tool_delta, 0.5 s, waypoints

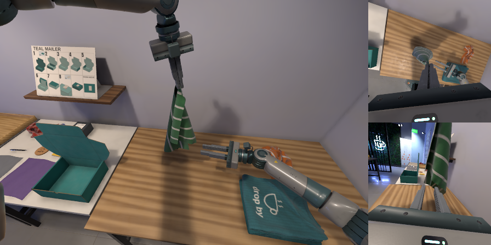R 101 580 473, -93 16 33, 34 -1 94, 30. L -18 248 519, 15 98 12, 95 -18 26, 2. Base. Head 8 40. Camera 1666, 0 65 76, 100 0 0

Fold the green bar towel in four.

R522491496500499500500 L499501500502505473501 B500500500 E499501
